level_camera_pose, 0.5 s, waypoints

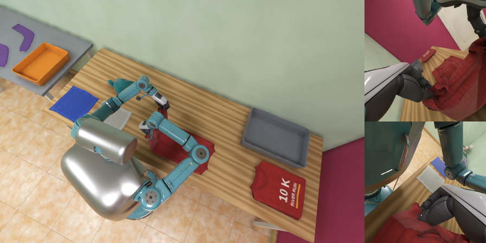R -124 1058 428, 21 97 -10, -87 24 43, 2, tips 15 35 125, 21 52 126, 3 52 125. L -36 1058 605, 21 97 -11, -87 24 43, 0, tips 15 -37 125, 22 -51 126, 4 -52 126. Base. Camera 1296, 7 90 44, 100 -8 0
R469764357521597490413524543002t500500500i500500500m500500500 L491764401521597489413524543000t500500500i500500500m500500500 B500500500

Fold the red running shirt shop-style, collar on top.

R481760351522597489413525543000t504532486i499479490m502490495 L504760395523597489413525543000t504467485i497519491m500510495
